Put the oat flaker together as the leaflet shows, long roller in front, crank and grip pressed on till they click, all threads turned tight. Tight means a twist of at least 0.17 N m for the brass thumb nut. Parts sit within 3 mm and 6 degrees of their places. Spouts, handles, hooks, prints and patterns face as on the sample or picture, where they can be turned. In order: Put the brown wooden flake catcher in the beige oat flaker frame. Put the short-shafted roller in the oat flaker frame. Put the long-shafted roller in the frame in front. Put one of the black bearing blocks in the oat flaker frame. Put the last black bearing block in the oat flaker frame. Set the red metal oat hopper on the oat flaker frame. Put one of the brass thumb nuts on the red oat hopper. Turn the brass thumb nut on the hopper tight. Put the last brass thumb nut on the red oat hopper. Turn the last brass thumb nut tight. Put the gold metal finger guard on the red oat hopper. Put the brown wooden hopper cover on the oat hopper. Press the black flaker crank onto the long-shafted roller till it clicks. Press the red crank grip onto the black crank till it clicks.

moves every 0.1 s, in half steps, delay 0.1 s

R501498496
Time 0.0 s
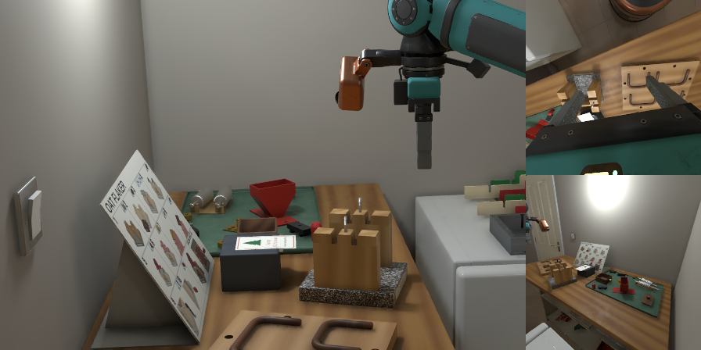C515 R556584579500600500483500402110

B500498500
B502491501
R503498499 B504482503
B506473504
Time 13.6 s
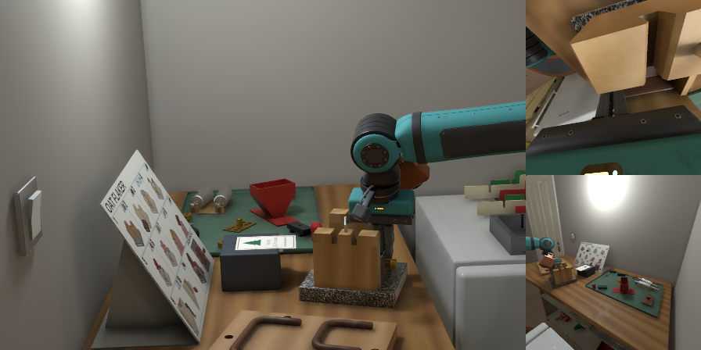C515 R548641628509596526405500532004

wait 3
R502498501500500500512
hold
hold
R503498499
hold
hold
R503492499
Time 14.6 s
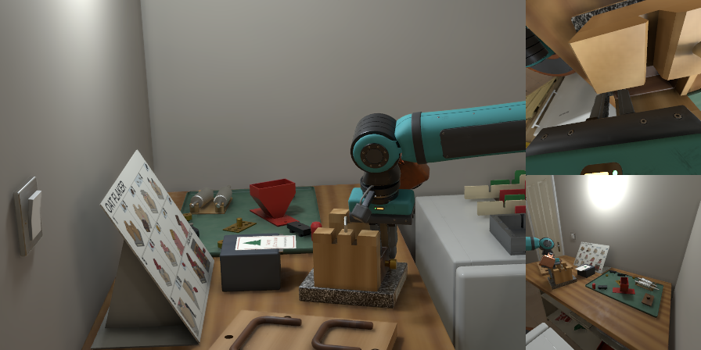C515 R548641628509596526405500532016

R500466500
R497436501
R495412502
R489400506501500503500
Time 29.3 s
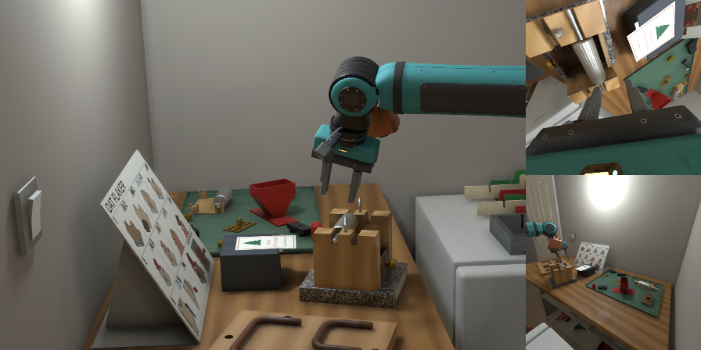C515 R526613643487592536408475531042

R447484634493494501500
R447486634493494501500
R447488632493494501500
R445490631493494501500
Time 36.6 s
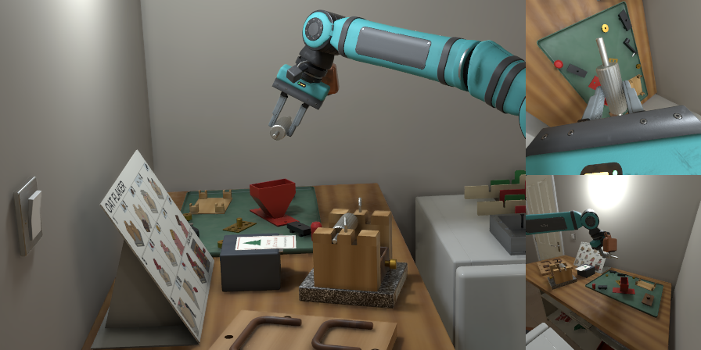C515 R507595706453587513415451519033

R573472370502504512500
R574482368502504512500
R574490368502504512500
R575494366502504512500
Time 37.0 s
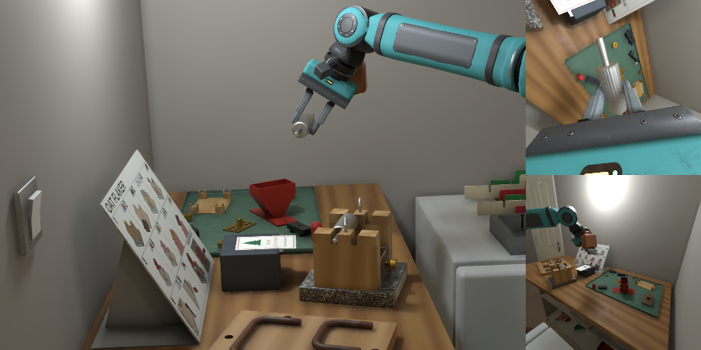C515 R518592685448584516419446520033

R575496366502504512500
R575498366502504512500
R571506367504504512500
R564516366504504512500
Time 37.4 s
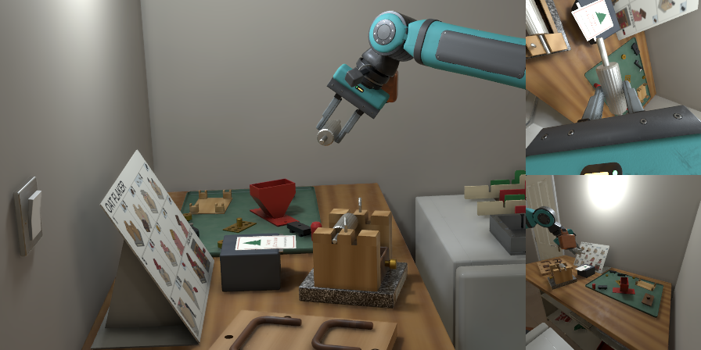C515 R529592664443580518423440522033

R553536368504504512500
R540556372502504512500
R526576381501504513500
R517590388501502513500
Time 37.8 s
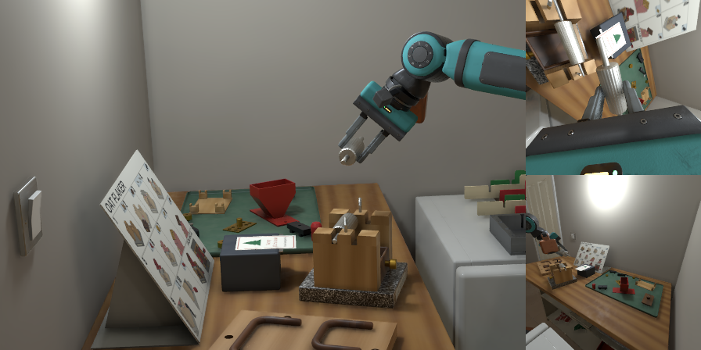C515 R536600643438576522428435522033

R511598392501502513500
R508598400502502512500
R506582427501502509500
R504560458
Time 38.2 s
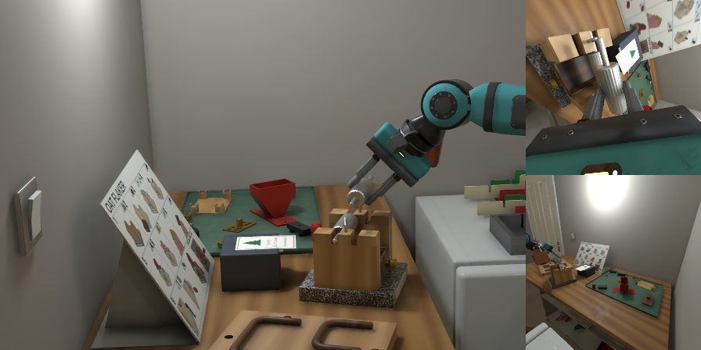C515 R537616627434571524433430523033

R502534484
hold
hold
hold
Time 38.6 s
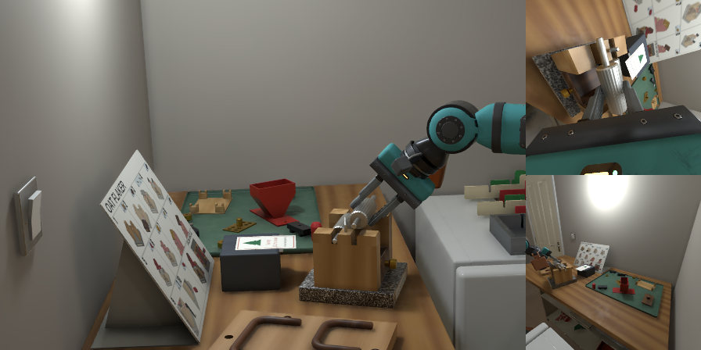C515 R537620625433571523433429523033

hold
hold
hold
R499496502
R499498504
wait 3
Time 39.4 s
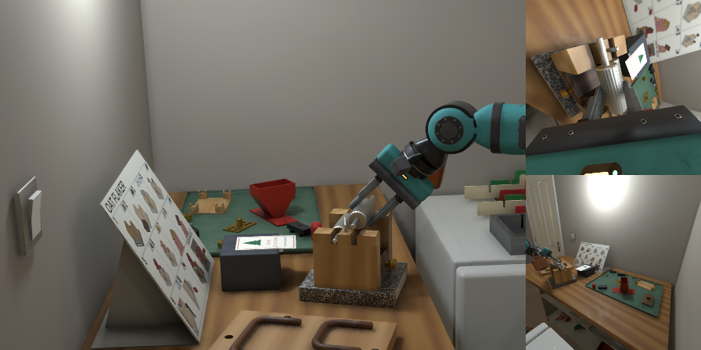C515 R536620626433571523433429523033

hold
R502500501
R504502501
R503506503
R504510501
R502512501
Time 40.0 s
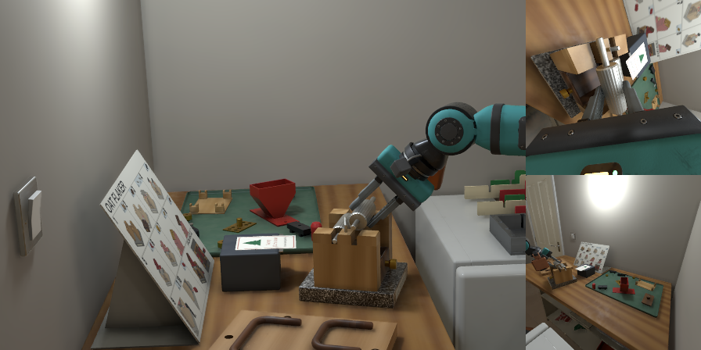C515 R537621626433571523433429523033

R502512501498500499500
R502512501
R502512501
R502512501
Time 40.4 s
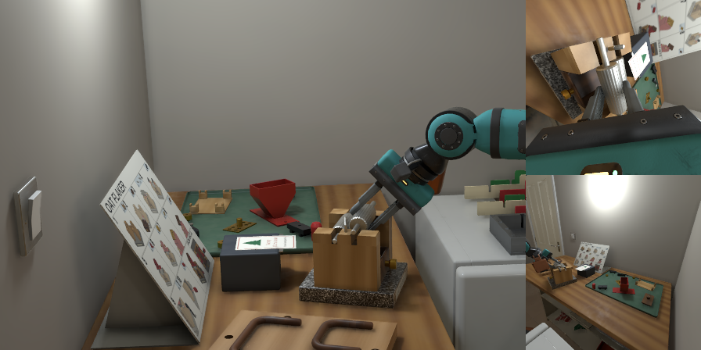C515 R537624626434571523433430523033

R502512501
R502512501
R502512501
R503512499
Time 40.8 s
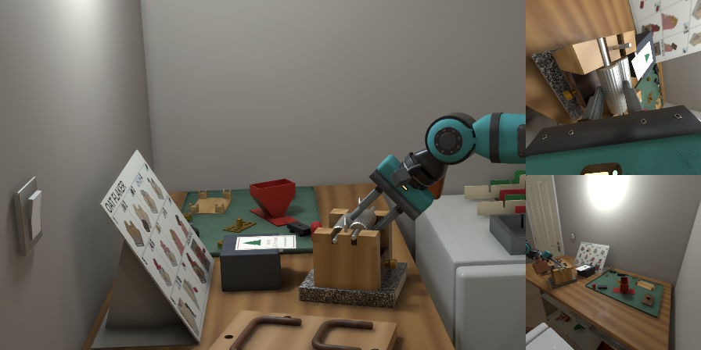C515 R537626626434571523433430524033

R501510498
hold
R502502501
hold
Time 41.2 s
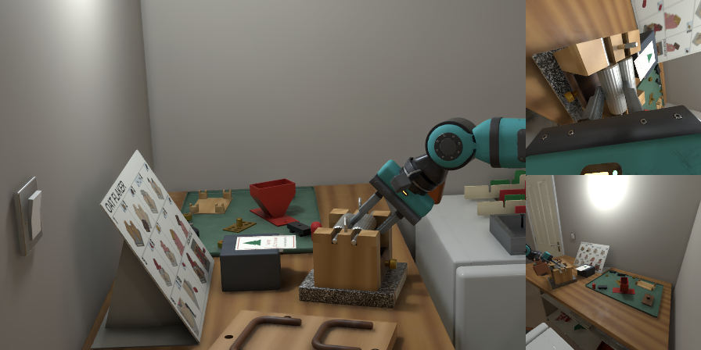C515 R537628626433571523433430524033

hold
hold
R502498501500500500500
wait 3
R500498500500500500510
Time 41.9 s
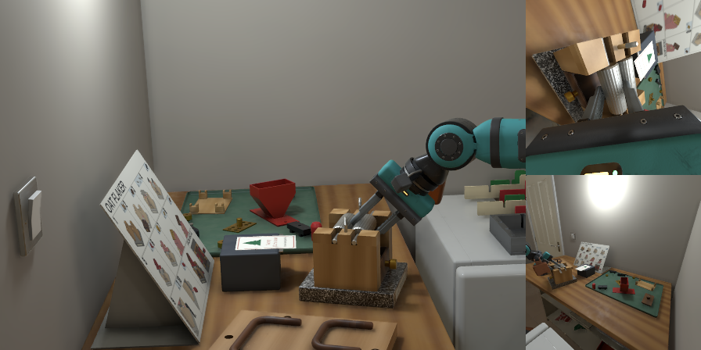C515 R537628626433571523433430523033

R500498500500500500509
hold
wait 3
R522478494
R541456488500502500500
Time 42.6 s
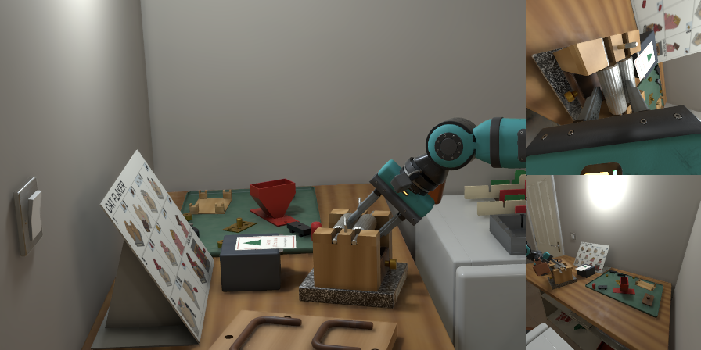C515 R537628626433571523433430523042

R551430490498504499500
R542416502492506499500
R509408527484510496500
R473408552477516493500
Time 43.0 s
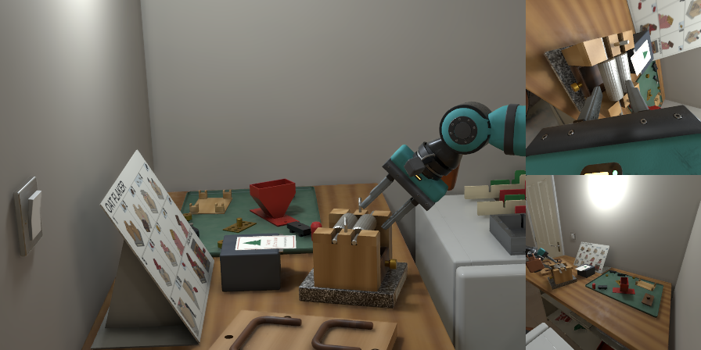C515 R544617625434572522433430527042

R434428573474520490500
R408454586472522489500
R391480590472524489500
R383496589471524491500
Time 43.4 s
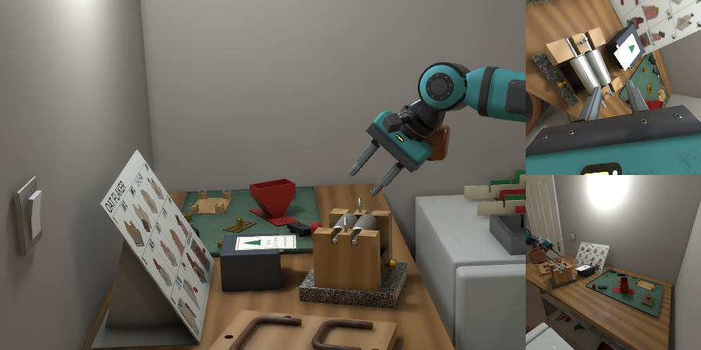C515 R534606636440578518434439543042

R381502588473524491500
R382506586474524490540
R382512586474524490500
R382520584475524488500
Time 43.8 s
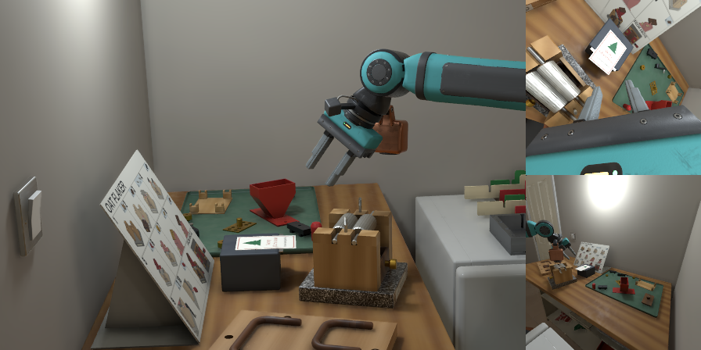C515 R515607650447584514437450560061

R386532581477526488500
R387544578477526487500
R390554575479528487500
R392564571479528487500
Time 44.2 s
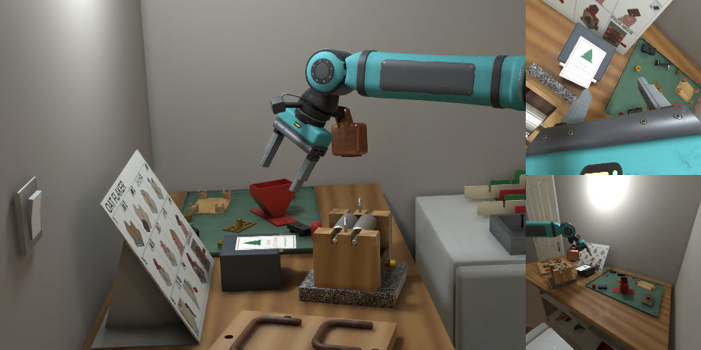C515 R497612664455589509444464574082

R393568569479528487500
R393570569479528487500
R395570570480526486500
R395570568480526486500
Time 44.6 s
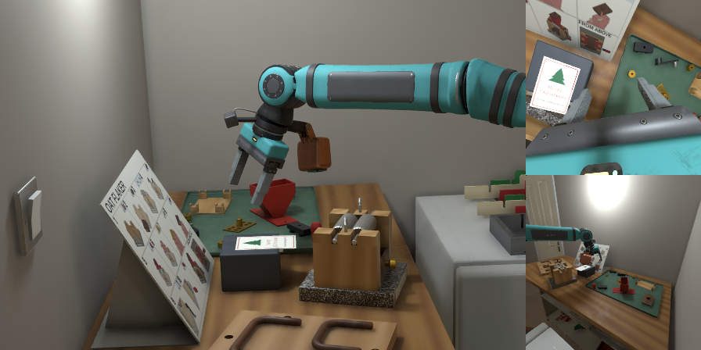C515 R479623675463593504454478586082

R395570568480526486500
R393570567479528487500
R393570567479528487500
R399566563481526488500
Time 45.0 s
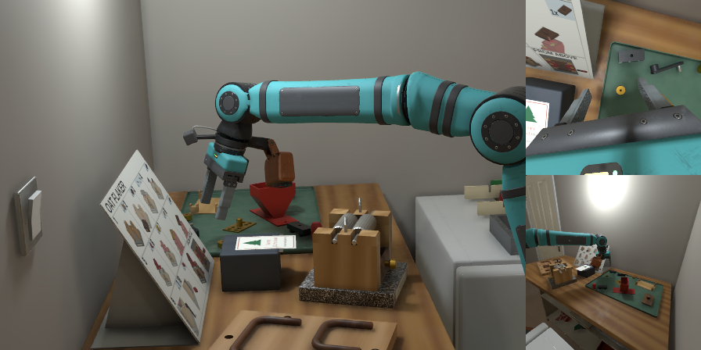C515 R462635687471596498466491594082

R428548545487518490500
R460526525
hold
R498496499500502500500
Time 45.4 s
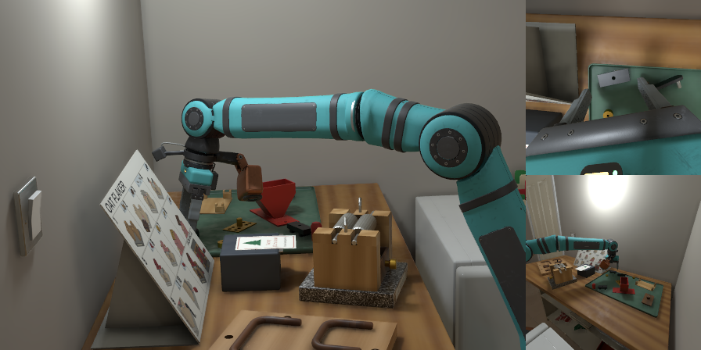C515 R451643694476597494475500597082

hold
R501498498
hold
hold
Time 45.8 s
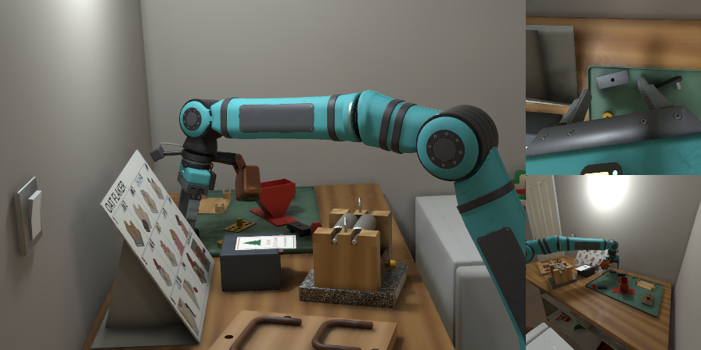C515 R450643694476597494476500597082

hold
R503496497
R504494495
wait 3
R501498498
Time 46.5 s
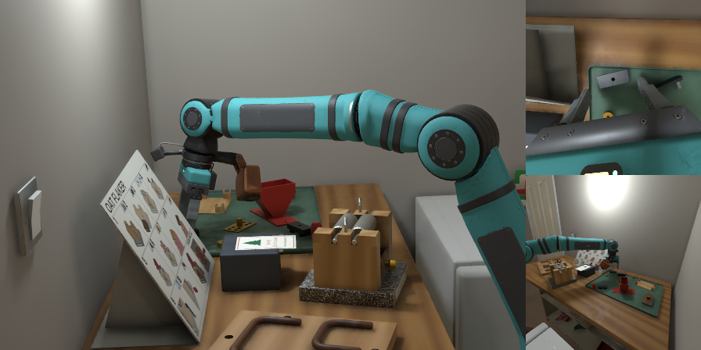C515 R451643694476597494476500597082

hold
R499506497499500502500
R495518496499498502500
R491534496
R487546495
R487546495
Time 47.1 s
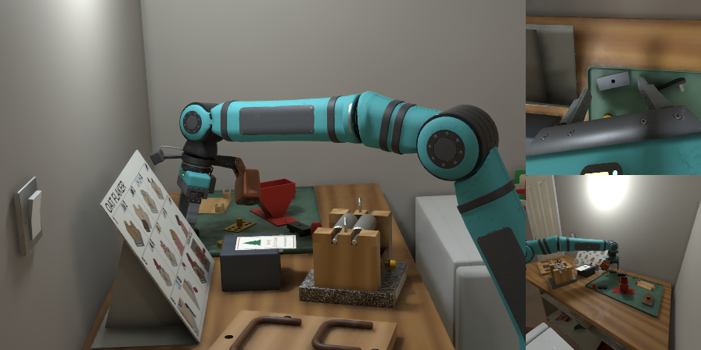C515 R449646694475597493475500597082

R491534494
R497518497
hold
R501500498
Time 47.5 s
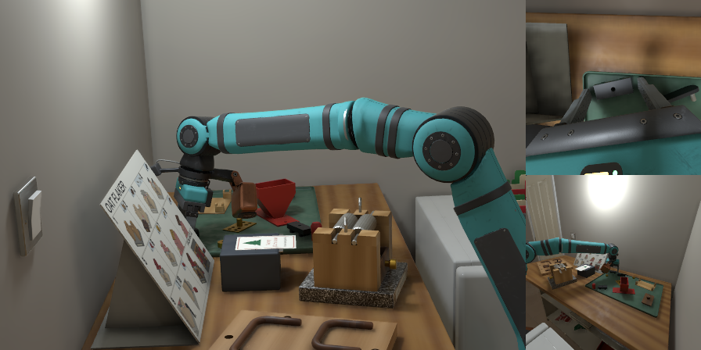C515 R448652693475597493475500597082

R501498498500500500470
hold
hold
hold
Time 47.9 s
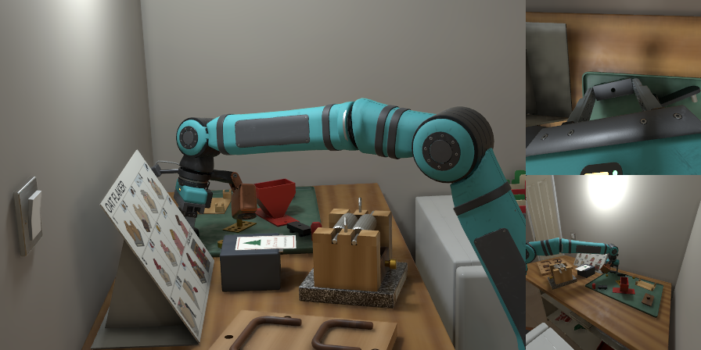C515 R448652693475597493475500597064

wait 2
R503468499
R503440497
R513418490500496500500
R527416476500492500500
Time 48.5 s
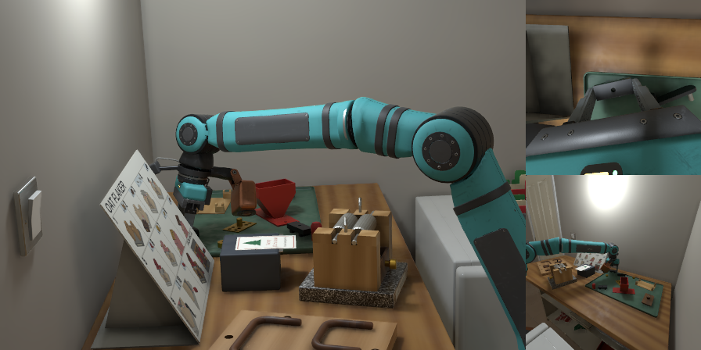C515 R448647693475597493475500597064

R550420455500484500500
R572426434500478500500
R588432419500474500500
R595434413500470500500
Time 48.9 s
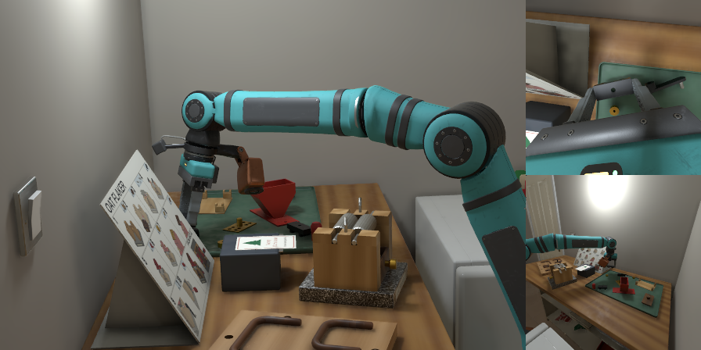C515 R455635686476597491467500594064

R598438412501470498500
R599438413501470498500
R599438413501470498500
R599436413501470498500
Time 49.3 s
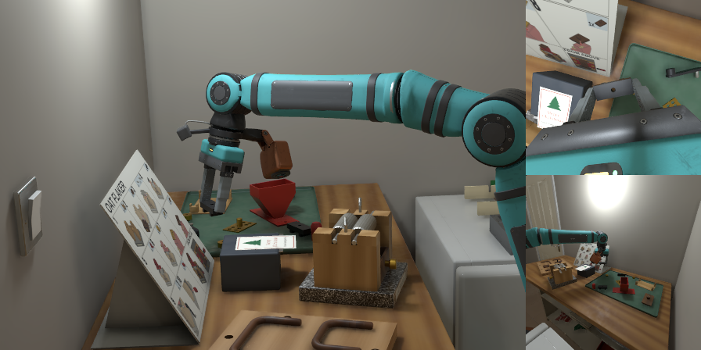C515 R471626672478597488452500588064

R599436413501468498500
R599438413501468498500
R599438413501468498500
R600440411501470498500
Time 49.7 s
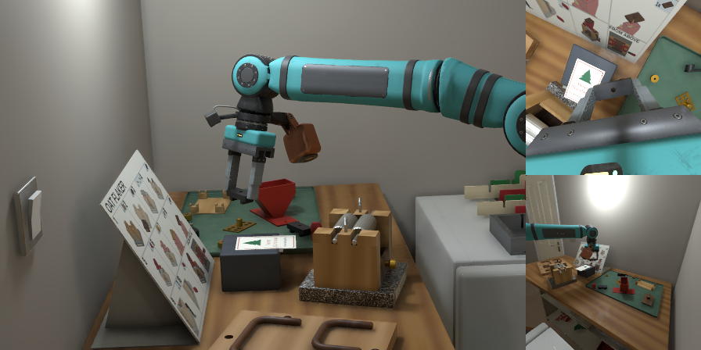C515 R486616659481597485437500578064

R600440411501470498500
R603446410499470497500
R605452410498468499500
R607460411498468499500
